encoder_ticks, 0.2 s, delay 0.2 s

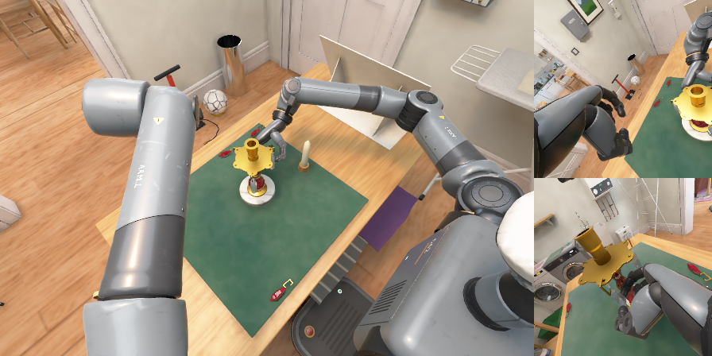R joints 70 57 -60 80 141 -74 6, 555 -75 136, -73 47 -50, 63 75 -21, 5, tips 16 30 108, 25 59 109, 6 44 68, -13 41 61. L joints 132 66 -109 90 121 -55 14, 642 131 347, 1 -1 -100, -87 50 -1, 10, tips 17 -28 108, 26 -65 109, 6 -44 75, -13 -40 66. Torso joints 584. Camera 240 243 762, 39 -37 -84, -72 -70 -3
2845,2700,1364,2955,3656,1211,2112,5,16,30,108,25,59,109,6,44,68,-13,41,61,3549,2798,811,3071,3430,1417,2212,10,17,-28,108,26,-65,109,6,-44,75,-13,-40,66,584

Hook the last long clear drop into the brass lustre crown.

2841,2700,1364,2957,3654,1214,2110,6,16,29,108,25,60,110,6,44,68,-13,41,61,3549,2798,811,3071,3430,1417,2212,11,17,-28,108,26,-65,109,6,-44,74,-13,-40,66,584
